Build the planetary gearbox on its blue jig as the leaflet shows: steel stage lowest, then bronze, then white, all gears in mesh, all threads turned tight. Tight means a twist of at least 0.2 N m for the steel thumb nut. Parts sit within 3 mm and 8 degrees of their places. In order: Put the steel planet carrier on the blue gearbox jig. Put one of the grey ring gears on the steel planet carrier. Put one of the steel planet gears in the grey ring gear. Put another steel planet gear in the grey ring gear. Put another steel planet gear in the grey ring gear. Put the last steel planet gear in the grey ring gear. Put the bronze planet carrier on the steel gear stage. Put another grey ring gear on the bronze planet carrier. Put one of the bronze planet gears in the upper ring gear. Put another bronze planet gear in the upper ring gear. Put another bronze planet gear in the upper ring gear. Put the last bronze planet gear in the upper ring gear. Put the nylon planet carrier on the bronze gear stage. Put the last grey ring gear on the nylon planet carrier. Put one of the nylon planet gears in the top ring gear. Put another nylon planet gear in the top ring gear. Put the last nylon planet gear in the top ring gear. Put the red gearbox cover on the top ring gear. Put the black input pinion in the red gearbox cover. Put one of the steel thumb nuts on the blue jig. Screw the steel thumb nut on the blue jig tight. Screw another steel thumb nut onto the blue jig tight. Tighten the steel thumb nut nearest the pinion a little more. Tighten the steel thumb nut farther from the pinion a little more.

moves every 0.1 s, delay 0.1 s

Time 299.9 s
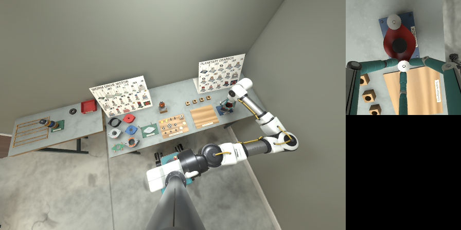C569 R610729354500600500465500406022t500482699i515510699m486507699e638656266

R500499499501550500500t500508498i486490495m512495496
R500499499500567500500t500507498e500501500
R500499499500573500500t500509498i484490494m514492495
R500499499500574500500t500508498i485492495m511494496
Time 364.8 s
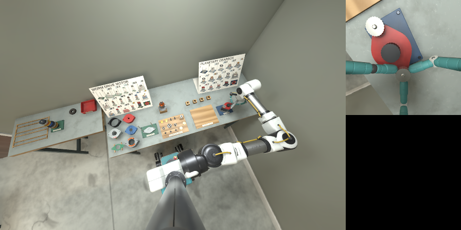C569 R631739360500600500566500575023t500482666i515509667m485510667e638656267

Rm499500499
Rm499499499
Rt500501500
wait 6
R500498498500493500500
R500498498500486500500
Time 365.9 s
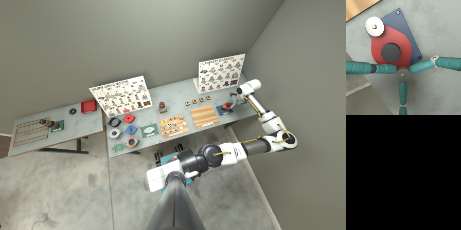C569 R631739360500600500566500575025t500481665i516510667m483509666e638656267

R500498498500481500500
R499498499501479500500
R499498499501478500500e500502502
R499498499500478499500
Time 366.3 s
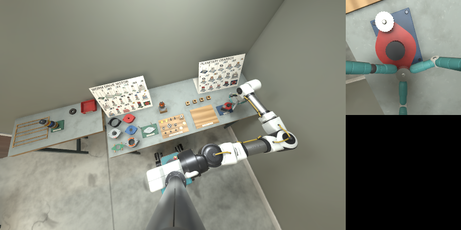C569 R631739360500600500550500587025t500481665i516510667m483509666e638656267

R499498499500478499500
R499499499500478500500
R499499498500477500500
R500498498500477500500
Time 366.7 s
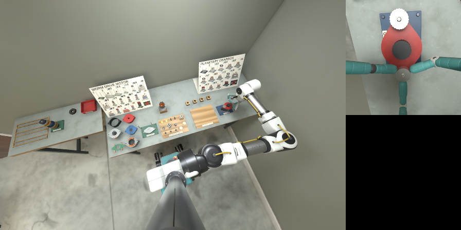C569 R631739360500600500527500596025t500481665i516510667m483509666e638657267

R500498498500478500500
R499498499500478500500i501500500m500501500
R499498499500478500500e500503502
R499498499500478500500
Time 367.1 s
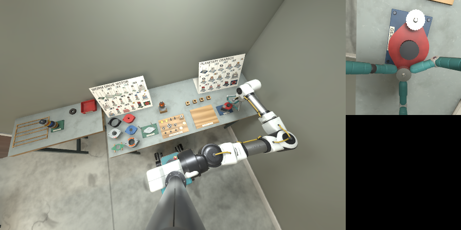C569 R631739360500600500503500600025t500481665i517510667m483509666e638656267

R499498499500478500500t500499501i501500500m499501501
R499499499500479500500
R499499499500485500500m499500501
R499499499500491500500t500499501
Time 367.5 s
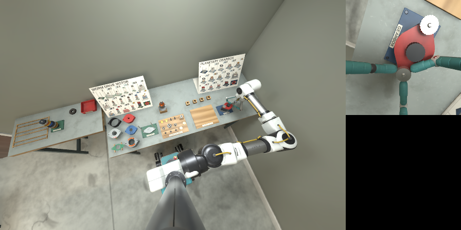C569 R631739360500600500479500598027t500480666i518510667m483510667e638657267

Rm499500501
Rt500499501i501501501
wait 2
Rt500505500i496497500m504498500
hold
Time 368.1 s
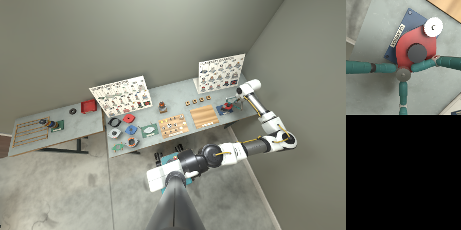C569 R631739360500600500474500597029t500479667i518511668m482510668e638657267

Rt500505500i496497500m504498500
Rt500501500i499500500m501500500
Rt500509495i489494494m511494494
Rt500518488i479488486m520488486
Rt500523483i473484480m526484480
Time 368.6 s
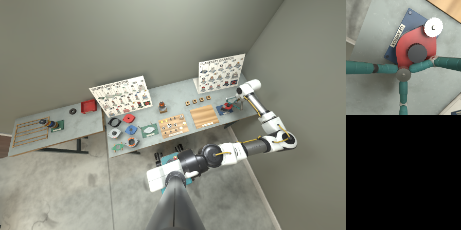C569 R631739360500600500474500597021t500483668i515509668m485509668e638657268

Ri474485481
R499497499t500521486m524485483
hold
Rm524484483
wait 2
R499497499500508500500
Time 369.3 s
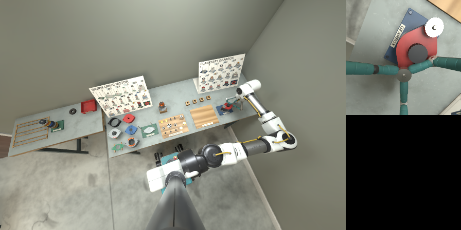C569 R631739360500600500474500597018t500485665i514508666m487509666e638657267

R499497499500516500500
R499497499500522500500
R499497499500525500500
R498497499500526499500i472488482m522482484
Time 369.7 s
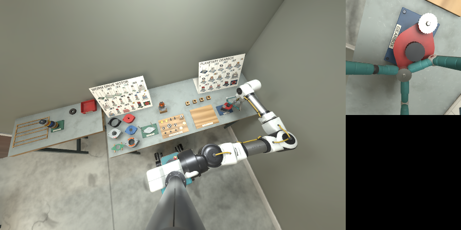C569 R631739360500600500486500599018t500485665i515506666m488510666e638657267

R498497499500525499500
R498497499500518499500i471491482m519480484
Ri472493483m520478483
hold
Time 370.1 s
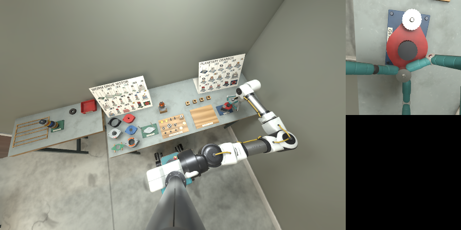C569 R631739360500600500513500599018t500485665i515503666m490513666e638656267

Ri471495483m519476483
R500497499
Rt500520487i471496482m518475482
hold
Ri470496482m518474482
hold
Ri470497482m517473482
hold
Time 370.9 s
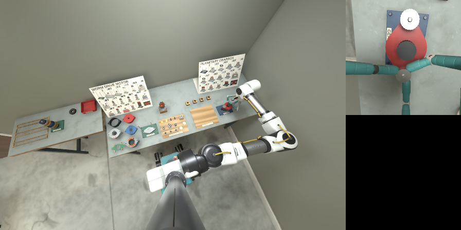C569 R631739360500600500514500599018t500485665i515503666m489512666e638656267

R500497499500504500500i470498483m517473482
R500497499500509500500
R500497499500512500500
R500497499500510500500i470498483m518472482
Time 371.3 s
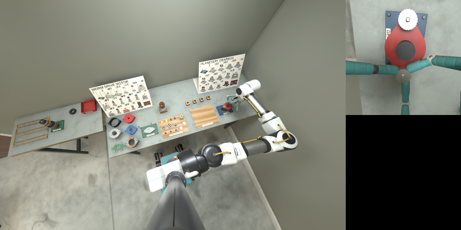C569 R631739360500600500519500598018t500485665i514504666m488511666e638656267

hold
hold
Rt500521487i470498483m518472481
hold
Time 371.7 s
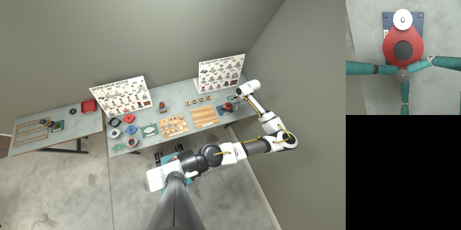C569 R631739360501600500524500597018t500485665i514505666m487511666e638656267

hold
Ri475490484m522478481
Rt500518488i493476488m519506492
Rt500518492i505483502m518506496
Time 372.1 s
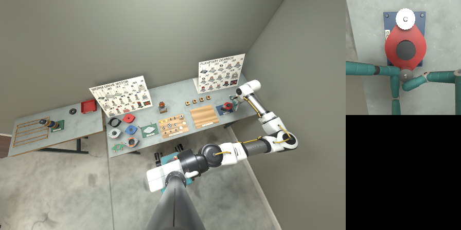C569 R631739359500600500525500597017t500488664i487512655m491489659e638656267

Rt500514495i510486506m512508500
Rt500510498i514489507m507511502
R498499503499505501500t500507498i516490507m504512502e499503506
R497500503499510501500t500505498i517491507m503512503
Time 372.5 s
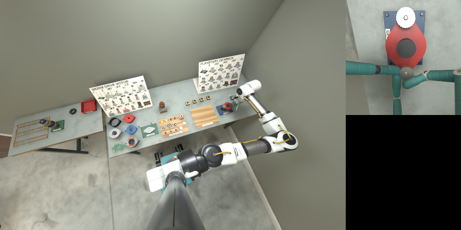C569 R632738360501600501526499596012t500488667i490512659m492492662e638656267

R495500503499510500500t500504498i516492506m501511503
Rt500503498i515493506m500512503
Rt500503499i515493507m499512504
Ri515493507m498512504
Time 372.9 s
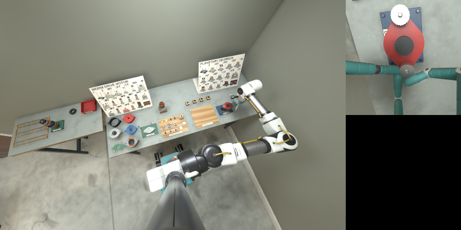C569 R632738359500600500536500593011t500487667i494512660m493493663e638657267

Rt500502499i516494507
R492501502t500503499
R492501501500499500500t500502499i507500503m500502500
Rt500501500i501499501m501499500
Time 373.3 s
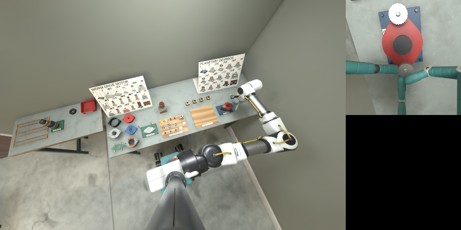C569 R632738360500600500536500593012t500485669i496511661m490503667e637657267

Rt500500499i501500500m500499500
Rt500499500m500499500
Rt500499500i503501501m499501500
Rt500498500i505501501m499501499
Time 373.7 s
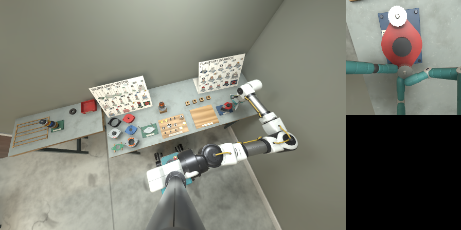C569 R631738359500600501536499593016t500483669i494512660m487502667e638657266

Rt500494499i516504504m496506499
Rt500492498i522506506m494509499
Rt500495499i527500508m495510500
Rt500501500i522498507m498504501
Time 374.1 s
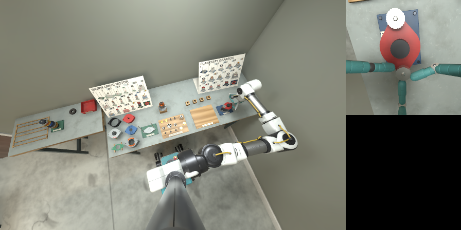C569 R631738360500600501536499593027t500477668i506517663m483507666e638657267

Ri506495502m501500501
Ri497496500
Ri493497499
hold
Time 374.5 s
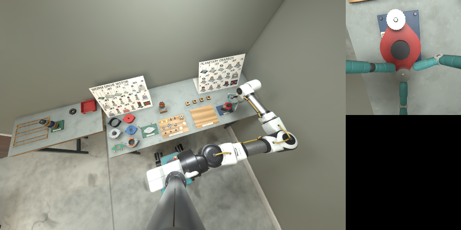C569 R631738360500600500536500593032t500478668i521512668m481511667e638657267

hold
hold
R499498499500494500500
R499498499500488500500
R499498499500483500500
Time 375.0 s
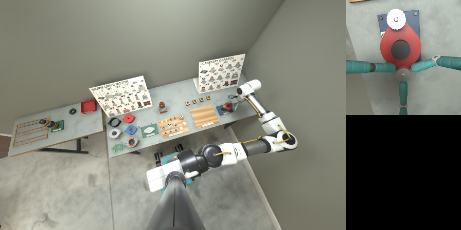C569 R631738360500600500535500594030t500478668i518511668m481511667e638657267

R500499499500481500500
R500499499500480500500
R499498499500479500500
R499498499500479500500
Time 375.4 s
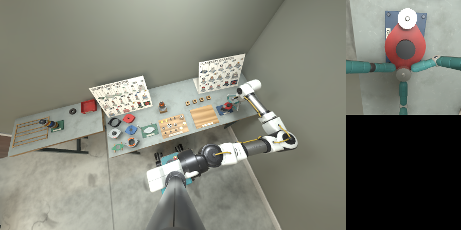C569 R631739360500600500516500599030t500478668i518511668m481511667e638656267

R499498499500481500500
R499498499500486500500
hold
hold
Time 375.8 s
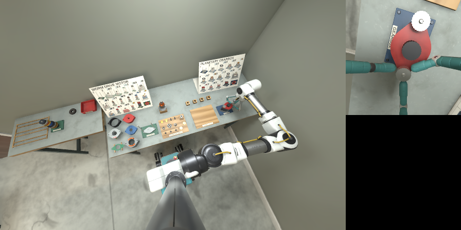C569 R631738360500600500495500600030t500478668i518511668m481511667e638656267

hold
hold
Rt500503500i498498500m502499500
Rt500505500i496497500m504497500
Rt500505500i496497500
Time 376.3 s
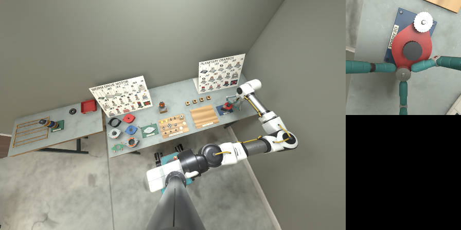C569 R631738360500600500492500600029t500479668i518511668m482511667e638656267

Rt500505500i496498500m504497500
Rt500504497i495497497m504498497
Rt500513491i485491490m515492491
Rt500521485i476486482m524487483
Rt500523484i473485480m526485481
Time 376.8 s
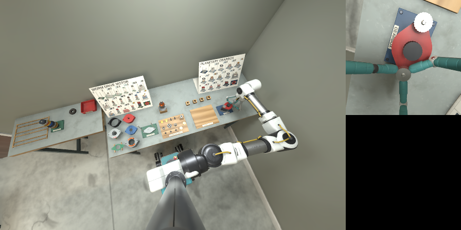C569 R631738360500600500492500600020t500484667i515508667m486508667e638656267

Rt500521486i474486482m524485483
R499497499
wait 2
R499497499500507500500e500503502
R499497499500515500500
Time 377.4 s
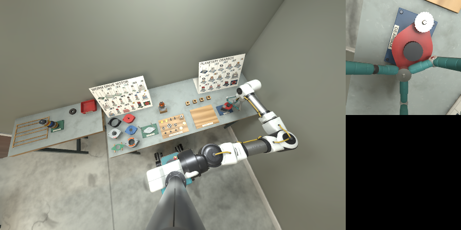C569 R631739359500600500492500600018t500485665i514508666m487509666e638656267

R499497499500521500500
R499497499500524499500
R499497499500525499500i472488482m522482483
R498497499500524500500
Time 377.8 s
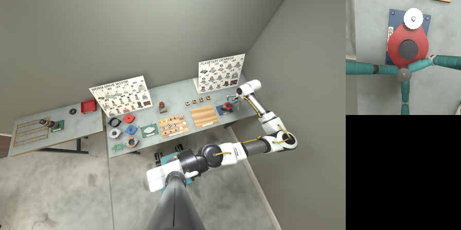C569 R631739360500600500513500599019t500485665i516505666m490511665e638657267

R498497499500517500500i471491482m520480483
R499497499500510500500
Ri471494483m519478483
hold
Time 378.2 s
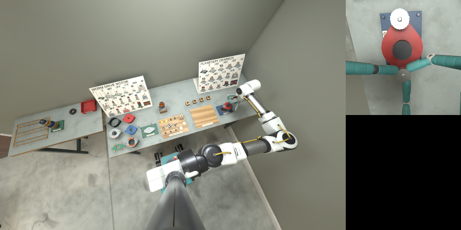C569 R631739360500600500530500595018t500485665i515503666m490513666e638656267

R500497499i471495483m519476483
hold
R500497499500504500500i470496483m518475482
R500497499500509500500
R500497499500512500500
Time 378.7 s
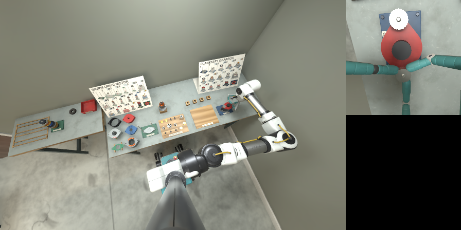C569 R631739360500600500532500595018t500485665i515503666m490512666e638656267

Ri470497483m518474482
hold
Ri470499483m517472481
hold
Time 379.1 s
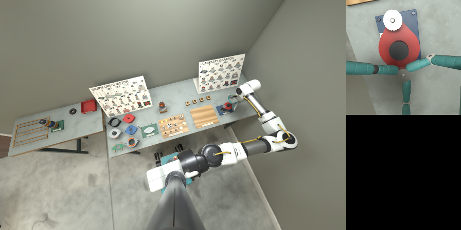C569 R631739360500600500540500592018t500485665i515503666m490513666e638656267

hold
Rt500511494i485496493m512487492
Rt500501500i499499501m501500501
Rt500499500i500500501m500500501
Rt500499500i500502500m499500500
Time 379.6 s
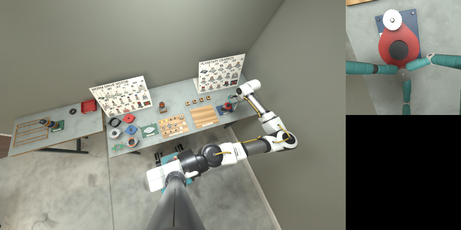C569 R631739360500600500541500591021t500483666i517502667m490514667e638656267

Rt500499499i500502499m498500499
Rt500498499i500502499m497500499
Rt500498499i501502499m497500499
Ri500502499
R499493498t500501500i500502499
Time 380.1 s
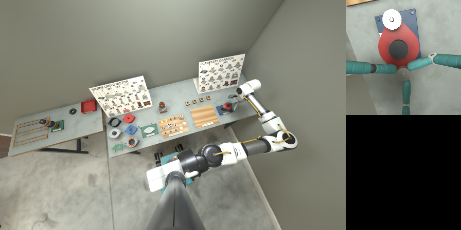C569 R631739360500600500541500591025t500481666i519504667m487514666e638656267

R499483498i500500499e500503501
R499470498t500498501i502503501m496500501e500503500
R498457498i502504501m495499501e500503500
R495450495t500493501i504507501m492500501
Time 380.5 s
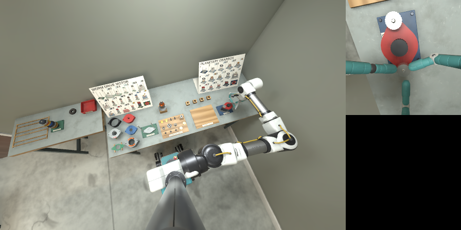C569 R631733360500600500541500591029t500480666i520507666m484514666e638657267

R491447490t500493501i504506501m493501501
R485448483
R479449477t500492509i507504509m493503509
R474450473t500495505i504503505m496502505
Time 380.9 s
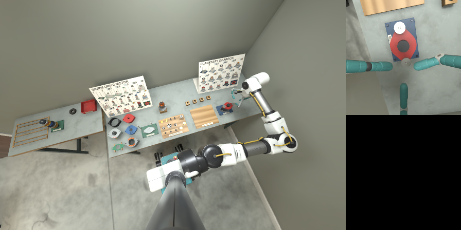C569 R629719358500600501541499591042t500473667i523513667m477514667e638657265

R472451470t500492518i508504518m493504518
R474456472t500495512i504503512m496502512
R478464476t500493520i500500516m499500516e501496492
R485475483i503502512m496502512e501494494
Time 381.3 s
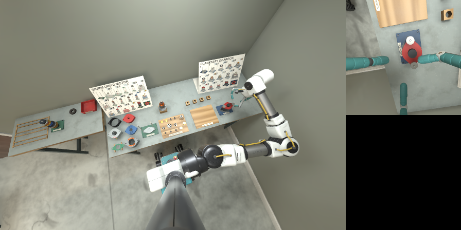C569 R620703349501600501541499591062t500462686i533519686m468519686e639657262

R491485490e500493498
hold
hold
hold
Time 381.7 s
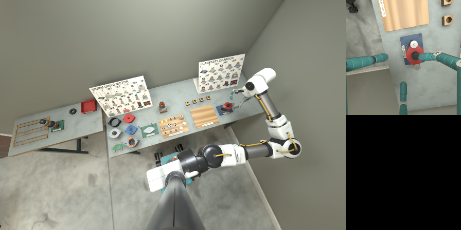C569 R617698345500600500541500591070t500459697i536521697m464521697e639655261

hold
hold
hold
hold
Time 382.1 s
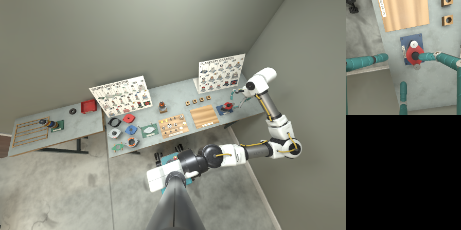C569 R617698345500600500541500591070t500459697i536521697m464521697e639655261

hold
hold
hold
hold
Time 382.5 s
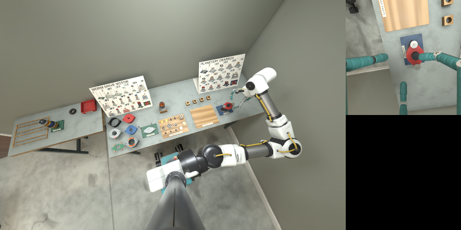C569 R617698345500600500541500591070t500459697i536521697m464521697e639655261

done
